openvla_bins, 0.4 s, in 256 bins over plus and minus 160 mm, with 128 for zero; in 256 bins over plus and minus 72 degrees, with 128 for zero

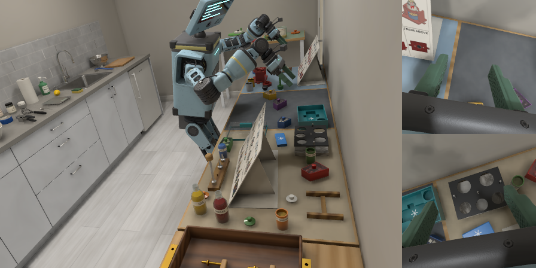R 412 -248 1389, 71 70 8, -37 47 -80, 90. L 552 -591 1996, 73 67 13, -30 49 -82, 56. Base. Camera 1682, -17 -87 -45

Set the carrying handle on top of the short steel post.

128 128 128 128 128 128 208 128 128 128 128 128 128 129 132 81 116
